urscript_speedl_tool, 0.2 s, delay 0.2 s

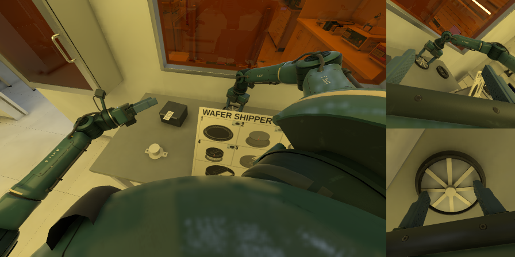R 239 530 586, 0 100 1, 68 1 -73, 72. L -151 302 377, 85 -9 53, 40 -54 -74, 110. Base. Head -34 51. Camera 1408, 0 77 64, 100 0 0

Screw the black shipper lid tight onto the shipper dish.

speedl(in_tool([0.000, 0.000, 0.000, 0.00, 0.00, 0.00]), a=5) # right
rq_move(34) # right
speedl(in_tool([0.000, 0.000, 0.000, 0.00, 0.00, 0.00]), a=5) # left
rq_move(0) # left
set_base([0.000, 0.000, 0.00])
set_head([0.00, 0.00])
